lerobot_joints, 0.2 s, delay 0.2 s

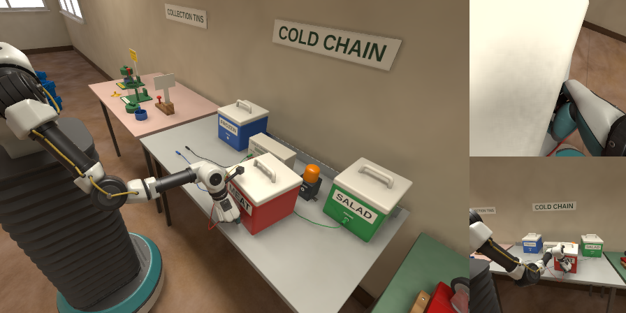R joints 15 31 73 12 -77 100, 465 -521 40, 33 29 -90, -13 -93 -35, 0, tips 16 35 106, 19 56 108, 6 45 63, -10 43 56, -22 41 51. Torso joints 447. Base. Camera 64 -965 771, 54 60 -60, 76 -64 4
{"j1.pos": 15.2, "j2.pos": 31.2, "j3.pos": 72.8, "j4.pos": 12.0, "j5.pos": -76.8, "j6.pos": 99.5, "grip.pos": 0, "thumb_x.pos": 16.4, "thumb_y.pos": 35.2, "thumb_z.pos": 105.7, "index_x.pos": 18.6, "index_y.pos": 55.8, "index_z.pos": 107.9, "middle_x.pos": 6.5, "middle_y.pos": 44.8, "middle_z.pos": 62.9, "ring_x.pos": -9.7, "ring_y.pos": 43.1, "ring_z.pos": 55.6, "little_x.pos": -21.8, "little_y.pos": 41.5, "little_z.pos": 51.3, "t1.pos": 446.6, "forward.pos": 0.0, "left.pos": 0.0, "turn_left.pos": 0.0}

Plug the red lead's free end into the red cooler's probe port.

{"j1.pos": 19.2, "j2.pos": 29.4, "j3.pos": 68.3, "j4.pos": 9.4, "j5.pos": -77.4, "j6.pos": 99.8, "grip.pos": 0, "thumb_x.pos": 20.2, "thumb_y.pos": 54.1, "thumb_z.pos": 95.3, "index_x.pos": 23.2, "index_y.pos": 36.3, "index_z.pos": 93.0, "middle_x.pos": 6.5, "middle_y.pos": 44.3, "middle_z.pos": 63.3, "ring_x.pos": -9.8, "ring_y.pos": 43.4, "ring_z.pos": 55.4, "little_x.pos": -21.5, "little_y.pos": 41.5, "little_z.pos": 51.3, "t1.pos": 446.6, "forward.pos": 0.0, "left.pos": 0.0, "turn_left.pos": 0.0}
